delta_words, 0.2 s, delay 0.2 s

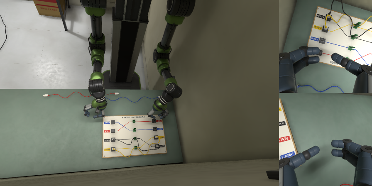R -124 1043 296, -44 75 -50, -90 -39 20, 24, tips 0 -21 130, 12 20 130, -12 20 131. L 299 1004 298, 9 91 -41, -97 -2 -25, 24, tips 0 21 129, 12 -20 130, -12 -20 131. Base. Camera 1162, 16 89 42, 98 -18 0

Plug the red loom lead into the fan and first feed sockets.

R left 61 down 10 away 31 tipaway 6 ccw 6 tipleft 18 open 1t500500500i500500500m500500500 L left 49 up 2 away 52 tipaway 7 cw 10 tipright 3 open 1t500500500i500500500m500500500 B500500500
